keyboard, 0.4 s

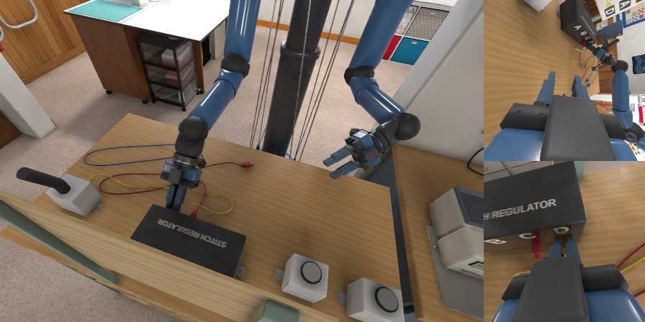R -155 580 302, -23 69 -69, -95 0 31, 12. L 290 495 396, -82 46 -34, -57 -72 40, 36. Base. Camera 632, 5 77 64, 100 -6 0

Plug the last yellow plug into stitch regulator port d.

R> z24
